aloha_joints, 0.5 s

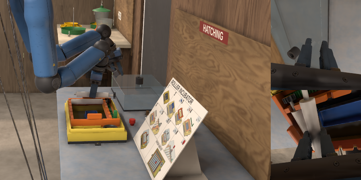R joints -27 0 112 16 -108 -124, 375 2 121, -6 27 -96, -41 -89 -22, 23. L joints -8 11 106 0 -94 69, 565 150 164, 37 -5 -93, -81 47 -35, 22. Torso joints 749. Base. Camera -321 -1832 710, 43 86 -28, 90 -43 5
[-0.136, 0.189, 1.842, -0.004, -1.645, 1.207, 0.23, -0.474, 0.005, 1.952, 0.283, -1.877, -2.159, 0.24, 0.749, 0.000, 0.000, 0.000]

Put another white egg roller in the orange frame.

[-0.136, 0.188, 1.844, -0.004, -1.645, 1.207, 0.23, -0.504, -0.028, 1.924, 0.308, -1.840, -2.300, 0.18, 0.749, 0.000, 0.000, 0.000]
